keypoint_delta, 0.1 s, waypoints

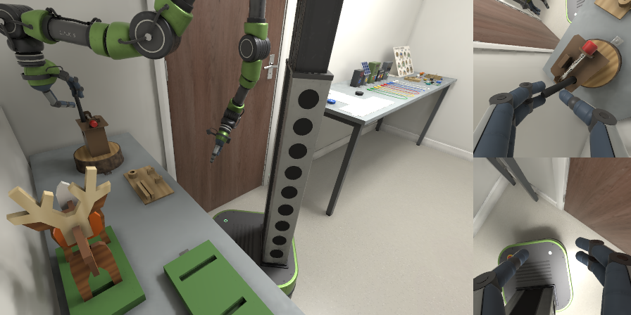R -85 660 1084, -32 95 -2, 16 7 98, 70, tips 0 -44 145, 12 43 146, -12 43 146. L -512 270 763, 18 78 60, -23 62 -75, 20, tips 0 19 146, 12 -18 147, -12 -17 147. Base. Camera 1312, 3 52 85, 100 -5 0

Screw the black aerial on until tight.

R500500500500500496501500505t500500500i500500500m500500500 L571501505398501484342494481t500500500i500500500m500499500 B500500499
